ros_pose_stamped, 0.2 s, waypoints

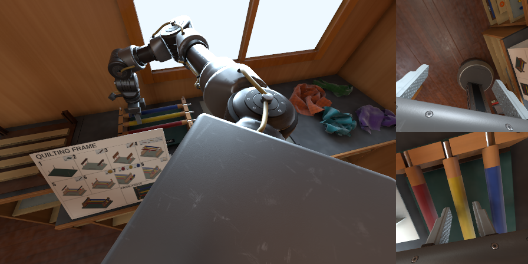R 578 -409 121, 6 5 -100, 65 -76 1, 37. L 539 333 417, 0 0 -100, 0 -100 0, 110. Base. Head -64 53. Camera 84 -67 695, 26 -55 -80, -90 -44 0
right_pose: {position: {x: 0.5775, y: -0.4093, z: 0.1210}, orientation: {x: -0.937, y: -0.347, z: -0.039, w: 0.011}}
right_gripper: {position: 0.0369}
left_pose: {position: {x: 0.5394, y: 0.3327, z: 0.4169}, orientation: {x: -1.000, y: 0.000, z: 0.000, w: 0.000}}
left_gripper: {position: 0.1100}
base: {forward: 0.0000, left: 0.0000, turn_left: 0.000}
head: {pan: -1.120, tilt: 0.919}

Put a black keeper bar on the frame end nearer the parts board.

right_pose: {position: {x: 0.5523, y: -0.4268, z: 0.1617}, orientation: {x: -0.937, y: -0.347, z: -0.038, w: 0.011}}
left_pose: {position: {x: 0.5388, y: 0.3328, z: 0.4172}, orientation: {x: -1.000, y: 0.000, z: 0.000, w: 0.000}}
